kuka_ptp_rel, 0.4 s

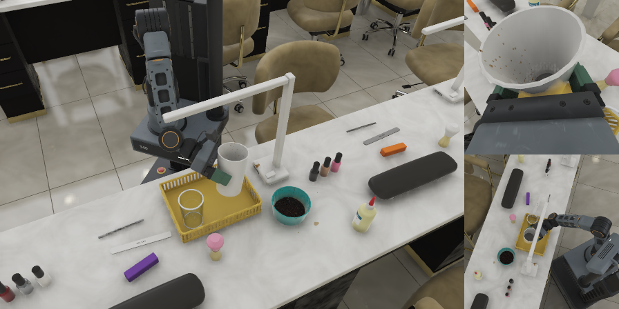R joints -33 10 125 97 54 38, 355 368 152, -2 94 -35, 98 9 17, 84. Torso joints 365. Camera 1021 594 973, -65 -21 -73, -33 94 2

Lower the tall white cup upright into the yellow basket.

PTP_REL {A1 2.36, A2 5.89, A3 5.66, A4 4.33, A5 6.17, A6 -4.58}
GRIP(74.2)
